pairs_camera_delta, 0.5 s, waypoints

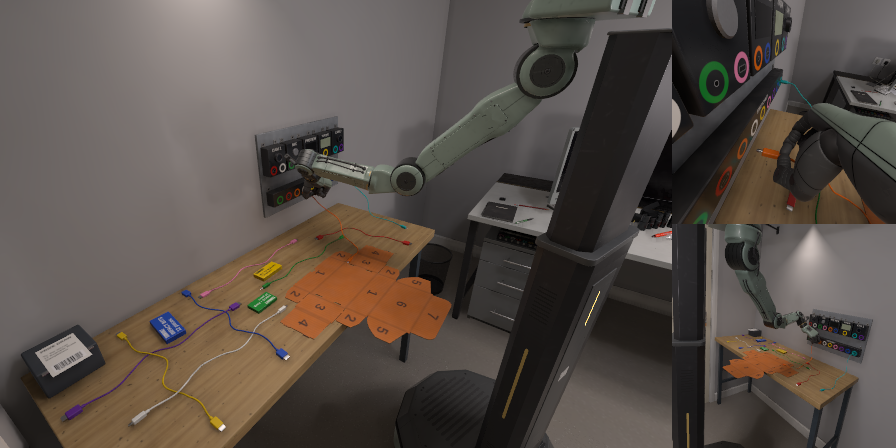R -104 -109 1358, -33 66 67, 67 -33 66, 0, tips 24 48 129, 26 62 131, 9 54 75, -14 52 67. Base. Camera 689, 0 -89 -45

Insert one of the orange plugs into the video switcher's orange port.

position x=-9 y=+4 z=+13 thumb thumb_x=+1 thumb_y=+15 thumb_z=-9 index index_x=+3 index_y=-15 index_z=-10 middle middle_x=+0 middle_y=+0 middle_z=+0 ring ring_x=+0 ring_y=+0 ring_z=+0 | base forward=+0 left=+0 turn_left=+0.0
